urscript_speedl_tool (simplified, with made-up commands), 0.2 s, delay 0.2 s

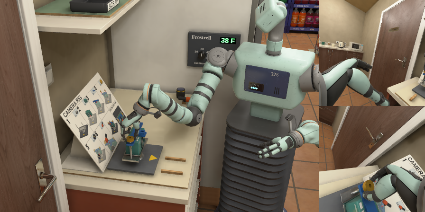R -123 788 1186, 0 100 0, -94 0 -33, 15, tips 11 20 105, 13 58 105, 5 38 59. L 368 769 1078, -87 45 19, 33 25 91, 81, tips 13 10 103, 18 -89 104, 3 -89 105. Base. Camera 952, 0 48 88, 100 1 0

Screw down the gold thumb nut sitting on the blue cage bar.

right: speedl(in_tool([0.000, 0.000, 0.000, 0.00, 0.00, 0.00]), a=5)
right: rq_move(197)
right: set_thumb([-0.052, 0.014, 0.000])
right: set_index([0.049, -0.015, 0.000])
right: set_middle([0.000, 0.000, 0.000])
left: speedl(in_tool([0.000, 0.000, 0.000, 0.00, 0.00, 0.00]), a=5)
left: rq_move(0)
left: set_thumb([0.000, 0.000, 0.000])
left: set_index([0.000, 0.000, 0.000])
left: set_middle([0.000, 0.000, 0.000])
set_base([0.000, 0.000, 0.00])
